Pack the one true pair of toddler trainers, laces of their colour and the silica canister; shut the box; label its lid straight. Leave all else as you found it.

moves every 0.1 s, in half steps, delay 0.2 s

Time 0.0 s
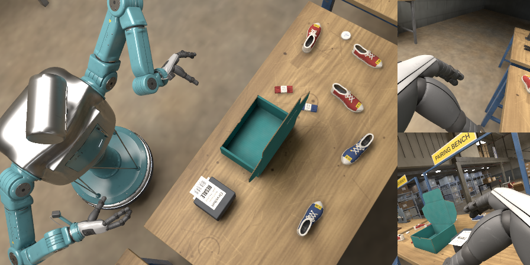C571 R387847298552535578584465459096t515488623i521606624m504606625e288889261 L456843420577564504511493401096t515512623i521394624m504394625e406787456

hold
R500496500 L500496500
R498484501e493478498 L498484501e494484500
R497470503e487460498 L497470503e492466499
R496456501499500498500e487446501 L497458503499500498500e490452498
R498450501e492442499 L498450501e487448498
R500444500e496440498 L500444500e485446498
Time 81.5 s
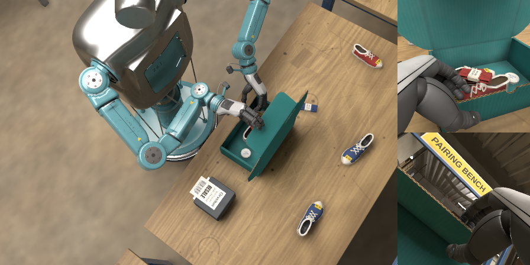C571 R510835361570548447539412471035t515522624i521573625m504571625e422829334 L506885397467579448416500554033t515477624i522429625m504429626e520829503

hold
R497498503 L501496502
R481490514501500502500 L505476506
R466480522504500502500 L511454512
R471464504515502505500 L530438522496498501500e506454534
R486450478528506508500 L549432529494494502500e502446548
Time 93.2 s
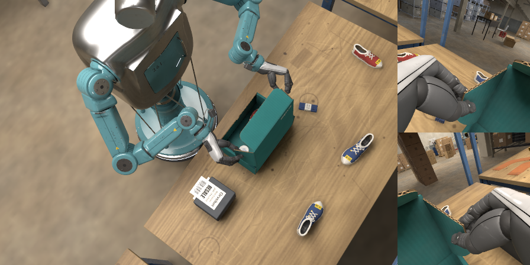C571 R494858343584553492490500400000t517540624i521554625m505552625e397861346 L535857395529553421406500465000t515461624i519447626m505448624e506854491

R519500528502516499500 L482502479501486502500
R514500519502506499500 L487500485
hold
Rt500521491m500490496
hold
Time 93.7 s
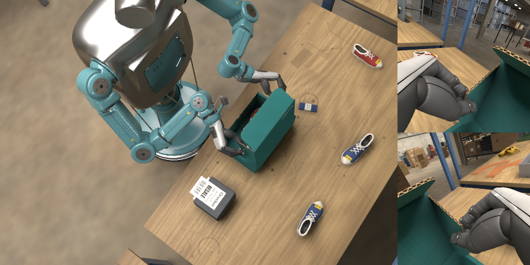C571 R497858347581553475471499404000t517540624i520556625m505553625e407862353 L532857392542554427413501450000t516460624i519445627m505448624e503857481

R505502509 L492504494497506500500
R496512517501494492500 L483512499492506497500
R487522525498494486500 L474522507488506495500t501478491m500503499
R483530529497494481500 L470530511483506493500
R483534529497494481500 L471534509483506493500
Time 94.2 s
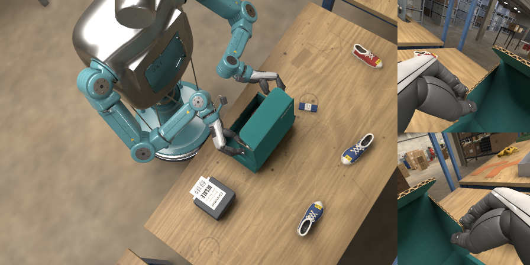C571 R495859349583549474471499404000t517540624i520556625m504554626e404863354 L530859394544549425413501450000t516460624i519445627m504447624e501859484

R484538527497494481500 L472538511483506493500e481516536
R486542526498492483500 L474542510483506493500e482514534
R487544525498492483500t500521491m501489494 L475544508483506493500
R489546521498492483500e466508503 L478546506485506495500e468518530
R489550518500492484500 L481548506486506496500e460522530
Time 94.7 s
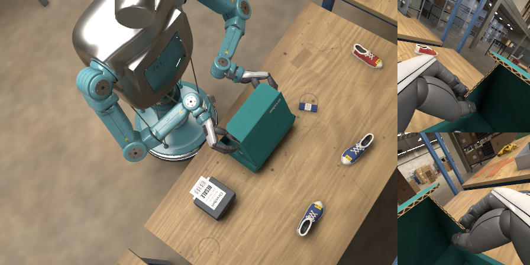C571 R490866353591532472471498404000t515540624i520556625m504555627e394868356 L525866398548531418414502450000t515460624i520445627m504446625e495864493

R489550515501492486500e462512512 L485548508487508498500e458522531
R490542506502486493500e455512510 L494540508492514499500e470512539
R493530498503478497500e448504498 L501528507496522501500t504479491i499522490m500506497e484500546
R496520495503476500500t503520492m500487493e453496488 L502516506498522501500e496492544
R497514497501478502500e463494485 L503510503501520502500e502490536
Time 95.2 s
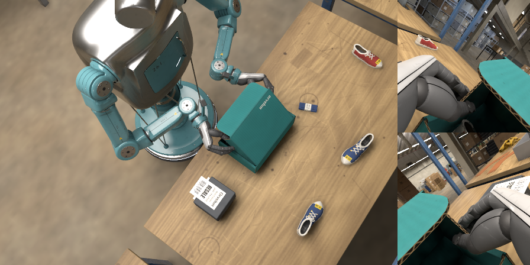C571 R486875354595520477477499403000t514540624i520555625m505556627e384870358 L523875401544520413411501455000t514460624i521445627m504445626e487868502

R500512500503484503500 L502506499501514502500
hold
Rt503523491i499484494m499486493
hold
Rt503521492i499486494m498487493 Lt502482494i497516494m500504499
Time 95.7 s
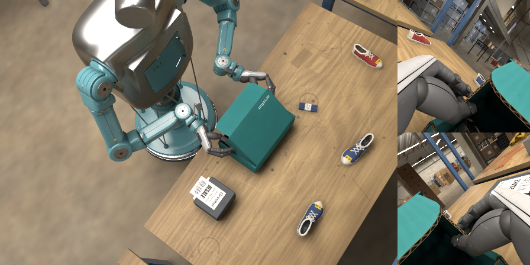C571 R486875354597519482482498402003t515538624i520555625m506556627e380870358 L523876402539520410408501461001t515462624i523446626m504446625e486867506

Rt502517494i500488495m498488494 Lt501494498i499505498m500501499
Rt502514496i500490496m499490495 Lt500501500i499500500m500499500e495498510
Rt502512496i500491497m501491496 L500504497t500501500i499499500m500498500
Rt502511497i500492498m501492497 L500504497501506502500t500501500i500498500m500498500
Rt502511497i500493498 Lt500501500m500497500
Rt501511498i499494498 Lt500505500i500494499m500494500
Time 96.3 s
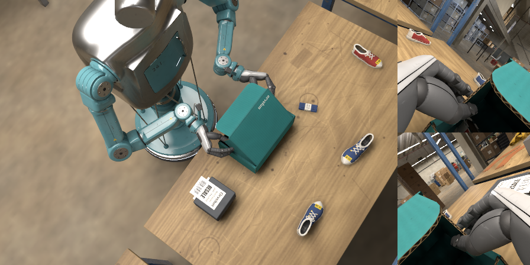C571 R486876354597520483483499401004t515537624i521555625m503555626e380870357 L523876402537520409407500462006t515465625i523443627m504444625e485867507

Rt501511498 Lt500512499i500487498m500489500
Rt501511497m501493497 Lt500517499i498480497m500485500
Lt500522499i497479498m500484500
Rt501509497 Lt500521500i498483500m500483500
Rt501507498 Lt500512500m500486500
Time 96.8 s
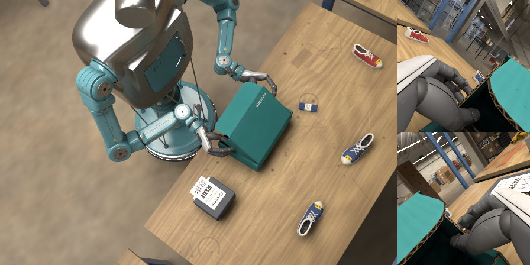C571 R486876354597520485485499401002t515538625i521555626m503554626e379870357 L523877402536521409407500464035t515479624i523427625m504431625e486867507

Lt500503500i500496501
Ri500495498 Lt500498500
hold
Rt500507498 Le493506501
L497500503
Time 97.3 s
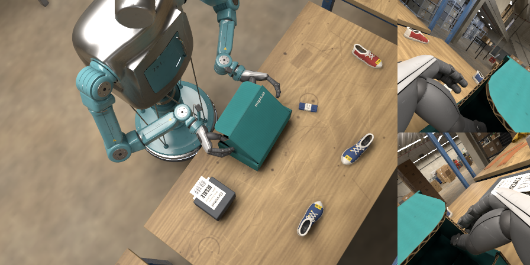C571 R486876354597520485485499401002t516538625i521555625m504554626e379870357 L523876402536521409407500464064t515493624i521414625m504414625e486867507

L482498516e472510517
L471496533e455508534
L474496552e448502553
L486494566500502500500e454490566
L503494564507510499500e482470577
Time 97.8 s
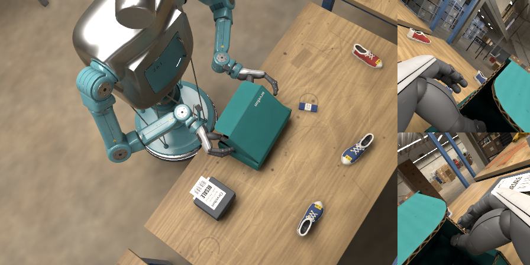C571 R486876354597520486485499401002t515538625i521555625m504554626e379870357 L519876406535521409407500464063t515492624i521414625m504414625e477868514

L516490552517520498500e512452575
L522480531521528497500e537444561
L521470511522532494500e561438545
L524456495522532494500e581432525
L529444485523530496500e589424510
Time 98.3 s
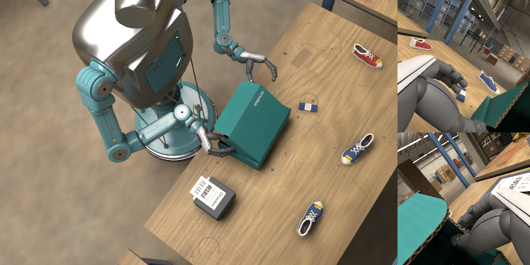C571 R486876354597520486486499401002t515538625i521555625m504554626e379870357 L521873419521532408402505479063t515492624i521414625m504414625e482856531

L530434479524528495500e588422497
L530428474527526495500e583424486
L527430471531522496500e575432474
L523432469533520498500
L511442467534520499500
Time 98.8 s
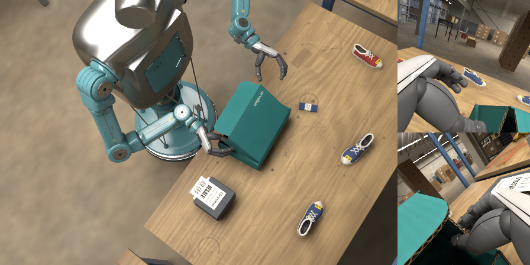C571 R486876354597520486485499401002t515538625i521555625m504554626e379870357 L527857414500552414401511507063t515492624i521414625m504414625e504837529

L500450463534522502500
L489462460532522504500
L479472457532522504500
L469480455533522501500
L465488454533522501500
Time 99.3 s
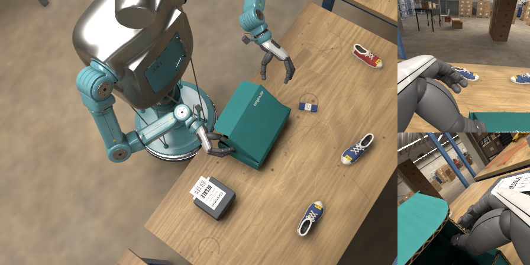C571 R486876354597520486485499401002t515538624i521555625m504554626e379870357 L527845406485575435404505528063t515492624i521414625m504414625e517829513

L462494456533522498500
L460498458533522495500
L459504459530522492500
L459508459532520491500e510470414
L460510463532518488500e507462417
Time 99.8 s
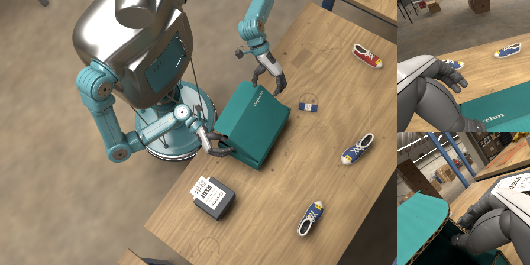C571 R486876354597521486485499401002t515538624i521555625m504554626e379870357 L517843395477591465412496547063t515492624i521414625m504414625e523826489

L463512466529516485500e498464416
L465516469530516482500
L467516471530514482500
Rt502507498i499496499 L473514476524512485500
L483510483515508490500
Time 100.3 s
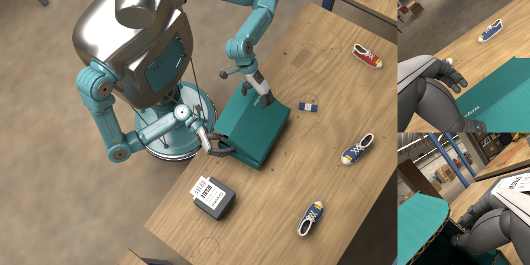C571 R486876354597521486485499401002t515538624i521554625m504554626e379870357 L507847388486599495420491559063t515492624i521414625m504414625e522818467

L491506492509504495500
hold
hold
hold
L490508506496492498500t500493500i500506500m500506500
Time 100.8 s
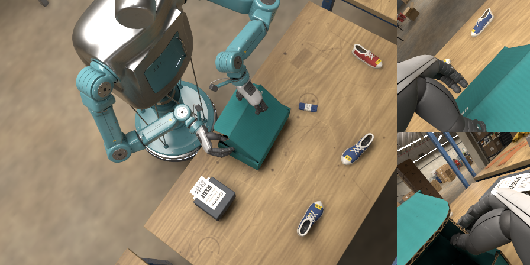C571 R486876354597521486486499401001t516538624i521555625m504554626e379870357 L504849385493600507422490562063t515492624i521414625m504414625e521816461

L479520513496484495500t500488500i500511500m500511500e499502498
L478528514496484495500t500488500i500512500m500512500e500496497
L484530512496486495500t500497500i500501500m500501500e499500498
R500502500 L491526508492492488500t500492499i500505499m500502499
L495520504487498479500t500499500i500503500m501500500
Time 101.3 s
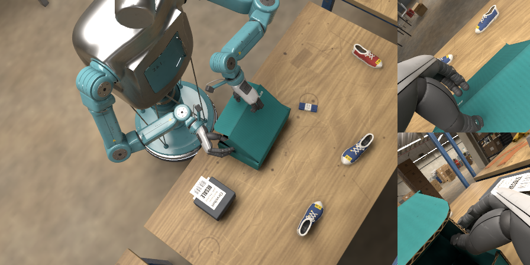C571 R486876354597521486486499401001t516538624i521555625m504554626e379870357 L501853387495600503416494554041t515481624i521425625m504425625e521817461

L497518503485500473500t500497500m500503500
L497516503483500472500t500497500i500503500
L498516501484500469500t500495500i500504500m500503500
L498516501484500469500t500495499i500504499m500503500
L500518500482500470500e495510491
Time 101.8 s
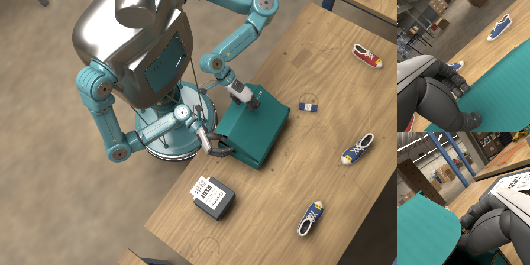C571 R486877354597521486486499401001t516538624i521554625m504554626e379870357 L501857387516598489416519551038t515479624i521427625m504425625e520820460

L502518499482500470500i500503500
L503518500484500469500
Rt500507498 L504516499484500469500t501498500
L504514499486500475500m500501500e490522495
L504512499491500484500t501501501
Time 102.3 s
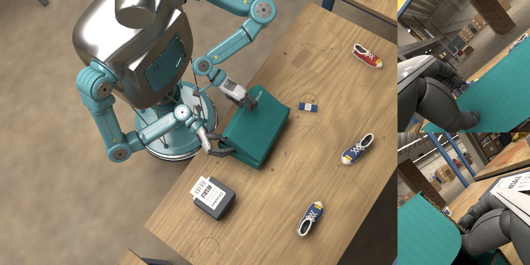C571 R486877354597521486485499401001t516538624i521554625m504554626e379870357 L501859387542587474426550545032t515475623i521429625m504428625e518822457

L504510499495500491500t501503501i500501500m500499500
Lt500504501i499500500
Lt500504501i500499500
hold
Rt500505499i500497499m501496498 Lt500503501
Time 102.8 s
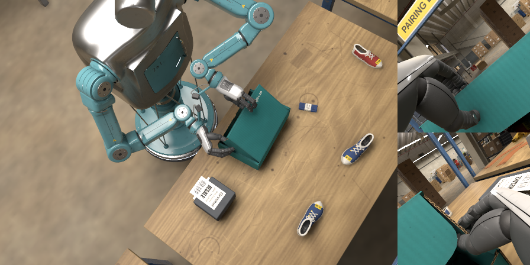C571 R486877354597521486485499401001t515538624i521554625m504554626e379870357 L502860386551580468432560541034t515477624i521429625m504427625e517825457

Rt500502500i500499500m500499500
Rt500499500i500501500m500501500e490504506 Lt500502500m500499500
Ri500501500m500501500
Rt500499500i500502500m500502500 Li500499500
Rt500498500i500503500m500502500 Lt500499500i500501500m500501500
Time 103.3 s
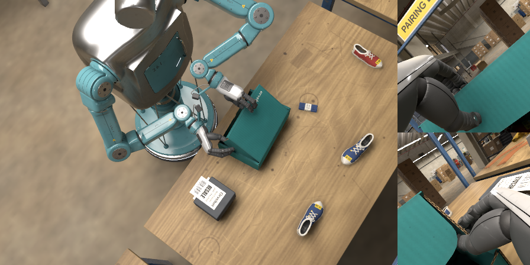C571 R486877354597521486486500401005t515536625i521556626m504555627e378870358 L502860386551580468432560541037t515479624i521428625m504426625e517825457

Rt500495499i500506499m500507499 Lt501495499i500504499m500502500
Rt500488499i500511500m500512499
Rt500491499i500509500m500510499
Rt500495500 Lt500496500
R500500500m500501500 L502502499
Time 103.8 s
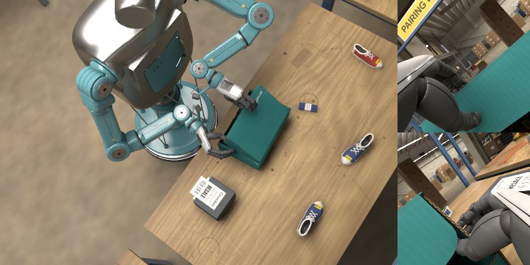C571 R486877354597521487486500401024t515527624i521566625m504566625e378870358 L502860386551580468432560541035t515478624i521428625m504427625e517825457

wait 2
Lt500498500i500502500
R496500501t501500500e491506511 Lt500499500
R479498510 Li500501500m501500500
R461496516 Lt500501500
R443496508 Li500501500
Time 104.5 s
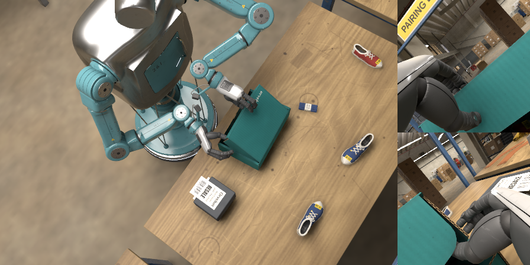C571 R484876355597521487486500401027t515526624i521567625m504567625e376871359 L502860386551580468432560541036t515478624i521428625m504427625e517825457

R434496491498500501500 Li499500500m499500500
R438494475490498506500 Lt500499500i500501500
R448492468481494514500e451464456 L500506500502500499500t500497500i500502500
R461492470473492521500e463462455 L497516503496500493500t500496500m500501500e492520499
R469494477470494524500e473466463 L491528508491500484500t500497500e477572520
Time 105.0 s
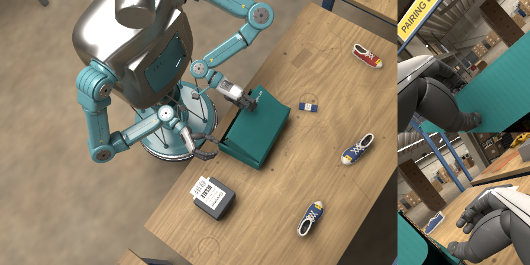C571 R469875352596525487489492401027t515526624i521567625m504567625e361866353 L502860386551580468432560541036t515479624i521428625m504427625e517825457

R474494480469494522500 L486540512486498475500t500499500e465600530
R474494480469492522500 L485548516484498469500t501500500e460594527
R473494478470492524500 L485550513482500468500t500501500i500501500m501500500e462572520
R474492480472492522500 L485546510485500473500t500501500e466556516
R476492481472494522500 L488530508494500490500e476540518
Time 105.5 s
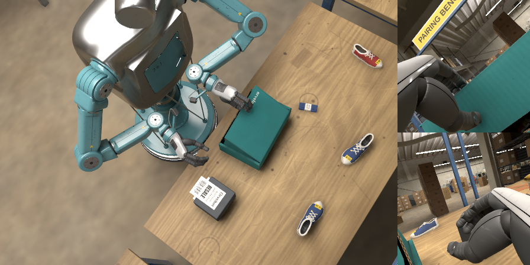C571 R461874346590541484500464407027t515526624i521567625m504567625e354857344 L499869389566563459446578532037t515479624i521427626m504427625e509844462

R474494480469494522500 L494516505507500508500t500501500m499500500e486528523
R474494480469492522500 L497504503514500522500e492520528
R474494480470492524500 L495502504517500528500t500498499i500503499m499501499e493520525
R474496480470492524500 L495502504519500531500t500494499i500505499m500502499e491520524
R473496481472492522500 L494504505519500531500t500499501i500501500m500502500e486522520
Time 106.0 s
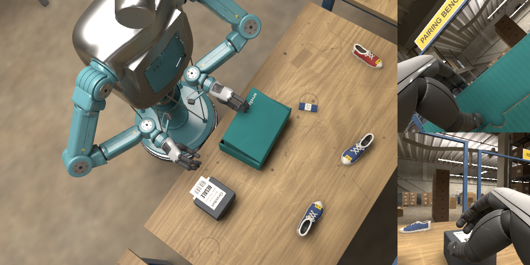C571 R453872341581554477516441421027t515526624i521567625m504567625e349846337 L496873390561570462440572536039t516480624i521426626m504426625e505852468

R473494481472494522500 L493506504519500531500t499501501i500501500e483522517
R473494481470494524500 L491514505519500531500e481522514
R474494483469492522500 L491520505519500531500t500501500m501503500e484516509
R474496483469492522500 L493528504517500528500e490510506
R473496481470492524500 L495534504511500519500i499501500e494508505
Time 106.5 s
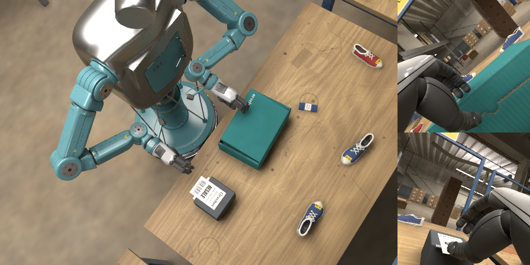C571 R446871336571562466535427441027t515526624i521567625m504567625e344835333 L494876392538590477423544546038t515479625i521427626m504425626e501857472

R476496481472494522500 L497538503508500512500m500504499
R481496485478494517500 L498532501
R486498491484496512500 L500522500i500499500
R493500495492498507500 L498522501
Li501500500
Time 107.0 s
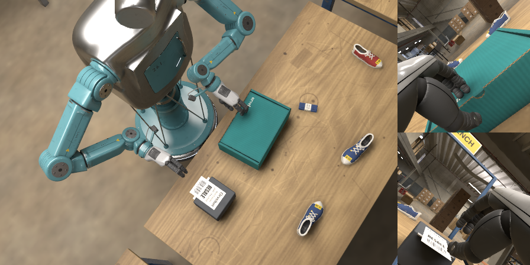C571 R440870331562564455551423461027t515526624i521567625m504567625e340826330 L492882393529594482420535548037t515479625i520428625m504426625e499859473

hold
Lm500505500
hold
hold
Li501501500m500506501
R502500496
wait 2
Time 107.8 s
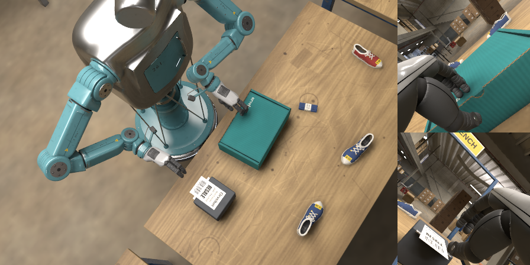C571 R439870331562564455551423462027t515526624i521567625m504567625e340825330 L492882393530593481420536548037t515479625i521427625m504426625e499859473

Lm500506501
hold
L503504500t500494500i500505500
L506476500m500505500
L520448501496498511500i499505500m500506500
R500498500 L536430505485496519500t500495500i500505500m500506500e530476519
L547434512480496526500t500495500i500505500m500505500
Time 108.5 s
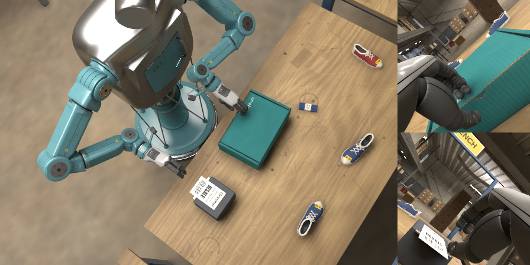C571 R440870330562564455552423461027t515526624i521567625m504567625e340825330 L493879393528594482419533549028t515474625i522432625m504431625e501858473

L553444515477494528500t500495500i500505500m500506500
L556454515474494528500t500495500i500505500m500506500
L559464515474494528500t500495500i500505500m500506500
L560476517474494528500t500495500i500505500m500506500
L563486517475492530500t500495500i500505500m500506500
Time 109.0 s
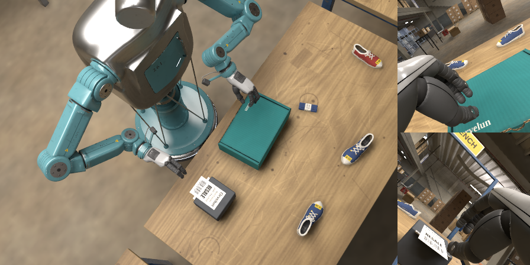C571 R440870330562564455551423462027t515526624i521567625m504567625e340825330 L505864395507593464411522539013t516467625i521439626m504439626e507853486

L565496517475492530500t500495500i500506500m500506500e505484573
L567506519474494528500t500495500i500506500m500506500
L561510518477494523500t499495500i500505500
L547510514483496517500t500495499i499504499m500503499
L531506508489496512500t501488496i499508497m500504498
